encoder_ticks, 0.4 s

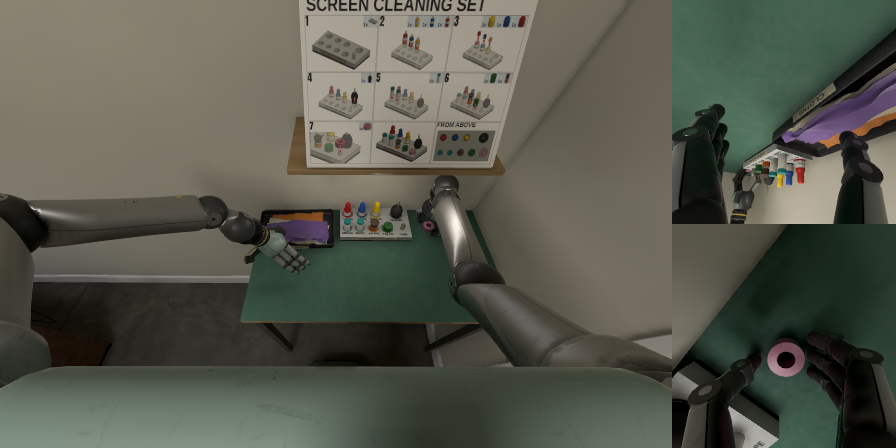R joints 36 7 3 47 8 -78 118, 669 -363 20, 8 -10 -99, -67 -74 3, 52, tips 0 -36 145, 23 34 146, 0 34 146, -23 34 146. L joints 76 49 -112 104 -32 -11 -13, 517 150 94, 23 -39 -89, 85 52 -1, 126, tips 0 75 145, 23 -74 147, 0 -74 147, -23 -74 147. Torso joints 868. Base. Head 0 54. Camera 129 1 784, 58 0 -81, 0 -100 0
2463,2130,2086,2578,2140,1160,3385,52,0,-36,145,23,34,146,0,34,146,-23,34,146,2917,2606,772,3229,1678,1921,1900,126,0,75,145,23,-74,147,0,-74,147,-23,-74,147,868,0,0,2048,2049,2666

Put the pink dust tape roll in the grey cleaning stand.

2467,2130,2087,2569,2139,1165,3385,38,0,-29,145,23,27,147,0,27,146,-23,27,146,2917,2605,772,3227,1678,1922,1900,126,0,75,145,23,-74,147,0,-73,147,-23,-74,147,867,0,0,2048,2049,2666
